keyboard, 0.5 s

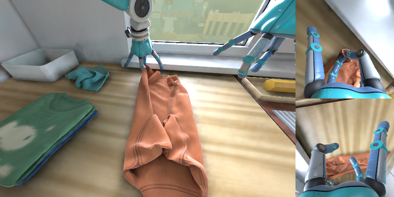R 247 120 235, 0 100 0, -87 -1 -49, 43, tips 0 -28 123, 90 0 114, 0 28 123, -96 0 108. L -16 205 435, 7 96 28, 14 -29 95, 0, tips 0 7 120, 83 0 119, 0 -4 118, -75 0 122. Base. Head 0 42. Camera 256, 0 67 74, 100 0 0

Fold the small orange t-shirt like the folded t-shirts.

L> a26 f14 s2 k1 j1
